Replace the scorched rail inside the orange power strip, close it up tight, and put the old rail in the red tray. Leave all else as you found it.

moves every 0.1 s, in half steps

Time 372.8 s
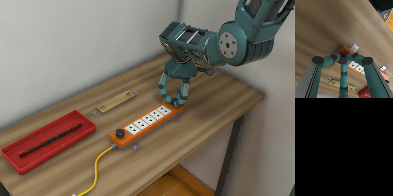C538 R529674471492599493428489432017t500482652i513508652m485508651e550587410

R500498500500624498500t500527484i471483477m528483478
R500498500500622500500i471483478m528483479
R501498498500622500500m528483479
R501498498498622500500
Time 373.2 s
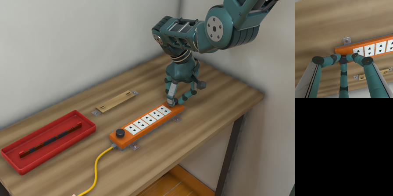C538 R529674471490599502401489510017t500482652i513508652m485508651e545583420

R501498498498622500500
R501498498498622500500
R501498498500622500500
R500498498500622502500
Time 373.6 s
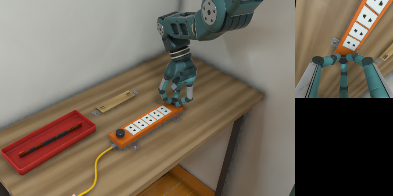C538 R529674471495599509443490582017t500482652i513508652m486508651e544579429

R500498498500622502500m528483479
R500498498500622502500m528482479
R500498498500622502500m527482479
R500498498500622502500m527482479
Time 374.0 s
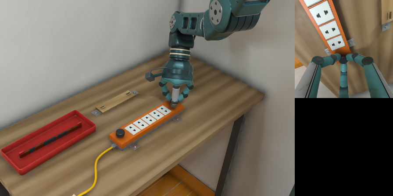C538 R529674471503599510524489597017t500482652i513508652m486508651e548581428

R500498498500624502500m527482479
R500498498502624501500m527482479
R500498498502624501500i471482478m527482479
R500498498502624500500m527482479
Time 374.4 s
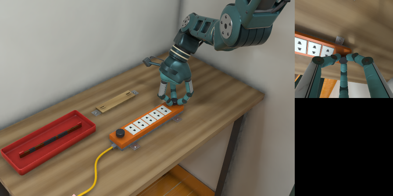C538 R529674471510599504588489546017t500483652i514508652m485508651e553585420

R500498500502626500500i471482477m527482479
R501500498502626500500i471482477m528482478
R502500500502624501500i470482477m528482479
R501500498502612501500t500524486i470482477m528481478
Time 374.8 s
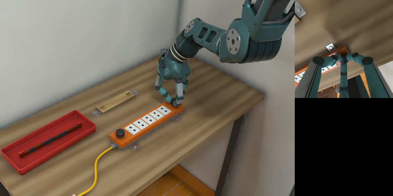C538 R528674471510599495593489464016t500484651i515508652m485508651e555588410

R502500500504578499500m527482479
R501502498504550499500i469482476m528482478
R501502498502534500500m527482479
R501502498502532500500m528482479
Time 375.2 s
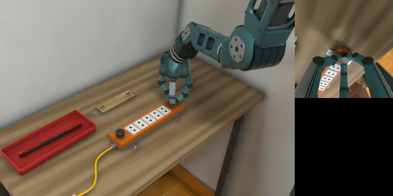C538 R528674471507599492571490430016t500485651i515508652m485509651e556589406

R501502498502532500500m528482479
R501502498502532500500m528482479
R501502496500532498500t500522487m529482478
R501502496500532498500
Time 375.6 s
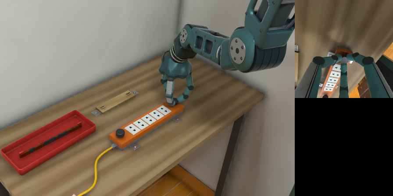C538 R528674471505599491555489417016t500485651i515509652m485508651e555589405

R501502498502524500500
R503502497502512500500
hold
Ri468482475
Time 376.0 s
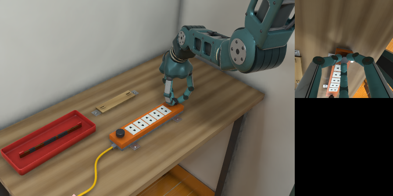C538 R528674472504599491547490412016t500485651i515509652m485509651e555589404

R500500500500500500500
hold
hold
hold
R500500500500500500500
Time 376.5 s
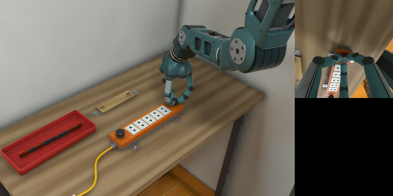C538 R528674472504599490548490413016t500485651i515509652m485509651e555589405

Ri467483475
Ri467483475
Ri467483475m529484478
Ri467483475m529484478
R500500498500500500500t500512494i480490488m518490490
R501500496501494498500t500501499i498499499m502499499
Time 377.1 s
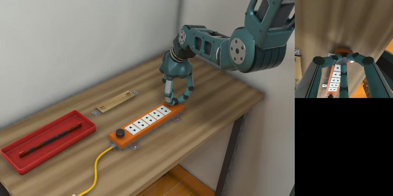C538 R528674472504599490549490413016t500485651i515509652m485509652e555589405

R501502496501476498500t500499500i501500500m499500500
R501502496500446498500t500499500i501501500m499501500
R501502496498420500500t500499500i501501500m498501500
R501502498500400500500t500499500i502501500m498501500
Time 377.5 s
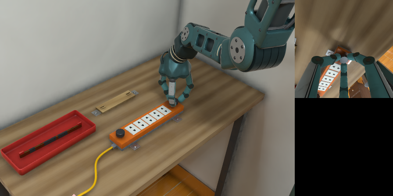C538 R529674471508599493575489434022t500481652i517510653m483510652e556589406

R500502498500388500500t500498499i503502500m498501500
R500500498500382500500
R500498500500382502500i501501500
R500498502500382502500
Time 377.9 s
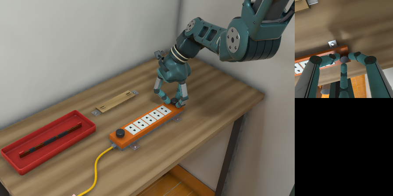C538 R529674470511599501599489508026t500479651i520511653m482511652e555587413

R500500502500384500500t500499501i501500500m499501500
R500500500498418500500t500498501m498501500
R498500500498462500500
R500498500t500498501
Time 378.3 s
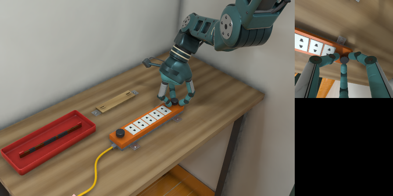C538 R529674471508599506579490561029t500478652i520512653m480511652e553584421

R500498500
Rt500500501i498499500m501500501
R500500500500502498500t500505500i495497500m503498500
R500500502500504498500m504498500
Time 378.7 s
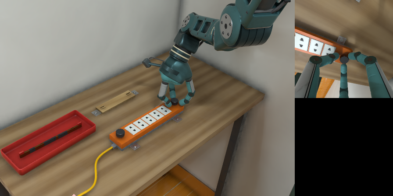C538 R529674471508599506579490561028t500478653i519511653m480511653e552584421

R500500502500508500500t500506500i495497500m505497500
R500500500500516500500t500504500i499499500
R500500500500548500500t500502499i496498498m502499499
R500502500500586500500t500510495i485491492m512493493
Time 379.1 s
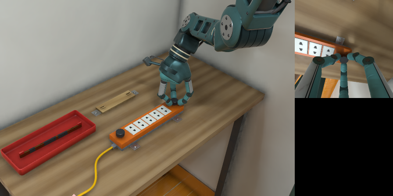C538 R528674471510599505587489548021t500482653i517510653m484509653e553585419

R500502502502612500500t500518490i475486484m522487485
R500500502502618500500t500526485i468482476m530483478
R502500500500618500500t500525485m530483478
R502500500500616500500
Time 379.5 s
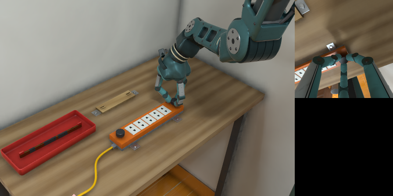C538 R529674471511599496595489472016t500483652i514508652m485509651e555588410

R501500498502610500500
R501502496502600500500i471483478
R501502496502588500500
R501502496500556500500
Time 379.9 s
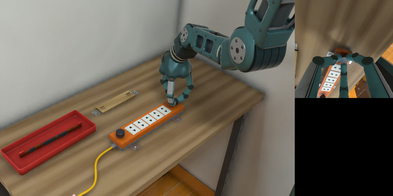C538 R529674471506599491555490417016t500484651i514508652m485509652e555589405

hold
R499502496
hold
Rt500517491i476487484m524486484
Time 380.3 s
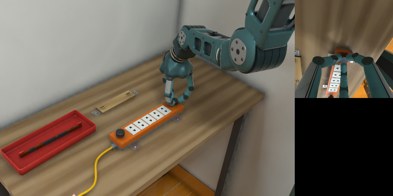C538 R529674472505599491547490413016t500485651i514508652m485509652e555589404

Rt500506498i491495496m509495496
Rt500499500i501500500m499500500
Rt500499500
Rt500498500i501501500m499501500
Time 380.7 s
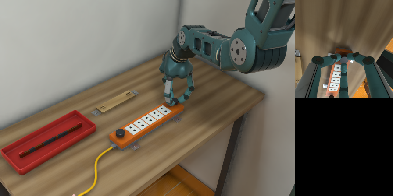C538 R529674471505599491547490412020t500482651i516509652m483510652e555589404

R501502496500502500500t500498499i501501499m498501499
R501502498t500494500i505503500m495503500
Rt500491500i508504499m494503500
Rt500491501i507504500m495503501
